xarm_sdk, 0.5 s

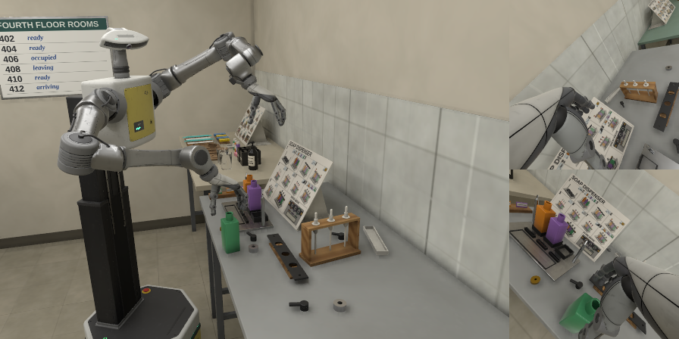R 586 -289 1006, -1 1 -100, 77 64 0, 89, tips 10 -1 134, 25 104 136, 7 103 135, -11 104 132. L 673 -43 1268, 0 0 -100, -100 0 0, 104, tips 9 10 133, 25 -112 135, 6 -113 135, -11 -113 131. Base. Camera 1015 -1530 1550, -24 92 -30, 97 25 -3
right.set_servo_cartesian([585.9, -289.2, 1006.0, -179.7, -0.7, 130.0])
right.set_gripper_position(727)
right.move_thumb(10.1, -1.4, 134.0)
right.move_index(24.7, 103.8, 135.6)
right.move_middle(6.8, 103.2, 135.4)
right.move_ring(-11.4, 104.0, 131.6)
left.set_servo_cartesian([673.4, -42.5, 1268.5, 179.8, 0.1, -90.1])
left.set_gripper_position(850)
left.move_thumb(8.8, 9.9, 133.1)
left.move_index(24.9, -112.5, 134.8)
left.move_middle(6.5, -112.5, 135.3)
left.move_ring(-11.4, -113.2, 131.3)
base.move(0.0, 0.0, 0.0)

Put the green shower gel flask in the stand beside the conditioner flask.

right.set_servo_cartesian([590.2, -290.9, 1003.3, -179.8, 0.1, 127.7])
right.set_gripper_position(724)
right.move_thumb(10.6, -0.7, 134.0)
right.move_index(25.0, 103.8, 135.6)
right.move_middle(6.8, 102.7, 135.4)
right.move_ring(-11.4, 103.3, 131.6)
left.set_servo_cartesian([673.0, -42.6, 1268.8, 179.8, 0.1, -90.1])
